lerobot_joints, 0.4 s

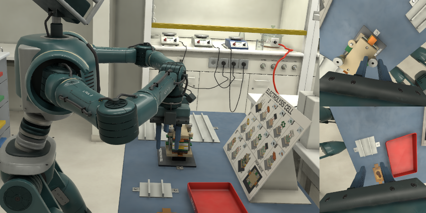R joints 83 66 -74 126 94 -99 -22, 355 -258 171, 0 0 -100, 99 -13 0, 42. L joints 89 16 -90 97 -91 90 -168, 419 4 127, 0 1 -100, -94 -35 0, 29. Torso joints 386. Base. Camera 128 -1343 619, 17 94 -29, 99 -16 5
{"right_j1.pos": 82.8, "right_j2.pos": 66.3, "right_j3.pos": -73.8, "right_j4.pos": 126.5, "right_j5.pos": 93.7, "right_j6.pos": -99.5, "right_j7.pos": -22.2, "right_grip.pos": 38, "left_j1.pos": 88.7, "left_j2.pos": 16.2, "left_j3.pos": -89.6, "left_j4.pos": 97.2, "left_j5.pos": -91.2, "left_j6.pos": 90.5, "left_j7.pos": -168.5, "left_grip.pos": 26, "t1.pos": 385.7, "forward.pos": 0.0, "left.pos": 0.0, "turn_left.pos": 0.0}

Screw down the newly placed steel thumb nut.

{"right_j1.pos": 82.8, "right_j2.pos": 66.2, "right_j3.pos": -73.8, "right_j4.pos": 126.5, "right_j5.pos": 93.7, "right_j6.pos": -99.5, "right_j7.pos": -22.2, "right_grip.pos": 38, "left_j1.pos": 88.5, "left_j2.pos": 16.5, "left_j3.pos": -89.6, "left_j4.pos": 97.6, "left_j5.pos": -91.4, "left_j6.pos": 90.3, "left_j7.pos": -165.9, "left_grip.pos": 36, "t1.pos": 385.7, "forward.pos": 0.0, "left.pos": -0.1, "turn_left.pos": 0.0}
